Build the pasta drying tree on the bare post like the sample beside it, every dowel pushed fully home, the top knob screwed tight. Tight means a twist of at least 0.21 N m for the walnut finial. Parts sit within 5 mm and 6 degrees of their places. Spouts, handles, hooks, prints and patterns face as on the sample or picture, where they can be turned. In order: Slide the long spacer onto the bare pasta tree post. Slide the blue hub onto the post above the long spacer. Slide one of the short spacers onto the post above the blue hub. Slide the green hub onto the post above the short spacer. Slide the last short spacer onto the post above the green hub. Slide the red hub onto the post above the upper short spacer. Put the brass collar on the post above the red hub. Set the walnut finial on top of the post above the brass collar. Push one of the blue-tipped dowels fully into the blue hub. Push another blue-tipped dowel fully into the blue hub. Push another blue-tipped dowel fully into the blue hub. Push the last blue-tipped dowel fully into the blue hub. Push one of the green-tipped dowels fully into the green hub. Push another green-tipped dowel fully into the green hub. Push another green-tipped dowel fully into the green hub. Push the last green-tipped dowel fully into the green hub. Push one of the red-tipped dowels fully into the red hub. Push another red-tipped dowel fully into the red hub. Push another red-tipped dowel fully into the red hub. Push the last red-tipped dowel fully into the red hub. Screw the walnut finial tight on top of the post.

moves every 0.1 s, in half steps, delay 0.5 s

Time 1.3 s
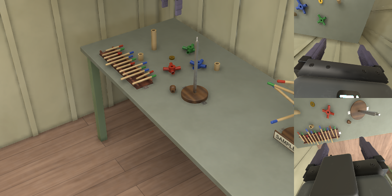C537 R524691668500600500553500415094e500576614 L528684792500600500447500585094e442655779

hold
B501497498
B503491492
B506481485
B508471478
B511463471
B513456464
B514449459
B515443455
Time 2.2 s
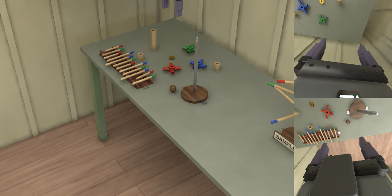C537 R526691663500600500551500414094e501576609 L533684786500600500449500586094e447655776

B516439452
B517437450
B517436449
B517436449
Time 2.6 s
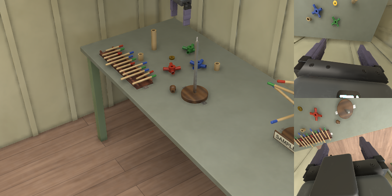C537 R535691636500600500542500409094e504576585 L554684758500600500458500591094e468655756

B517437450
B516440452
B515445456
B513451460
